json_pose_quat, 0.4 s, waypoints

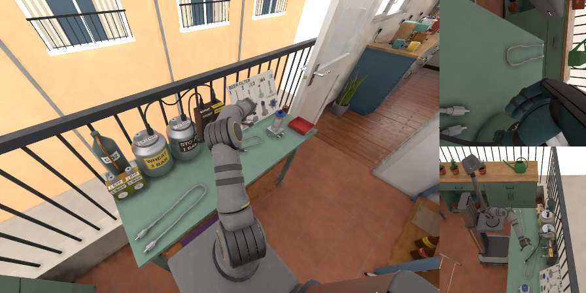R 471 -256 912, 58 4 -81, -38 90 -22, 28, tips 13 19 104, 18 59 105, 3 60 105. Base. Camera 3 109 1490, 54 -42 -73, -61 -79 0
{"arm": {"position": [0.471, -0.256, 0.912], "rotation": [0.304, -0.221, 0.926, -0.049], "gripper": 0.028, "thumb": [0.013, 0.019, 0.104], "index": [0.018, 0.059, 0.105], "middle": [0.003, 0.060, 0.105]}, "base": [0.000, 0.000, 0.000]}

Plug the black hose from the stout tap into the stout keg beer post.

{"arm": {"position": [0.437, -0.262, 0.875], "rotation": [0.094, -0.328, 0.937, -0.078], "index": [0.017, 0.059, 0.105], "middle": [0.003, 0.059, 0.105]}}
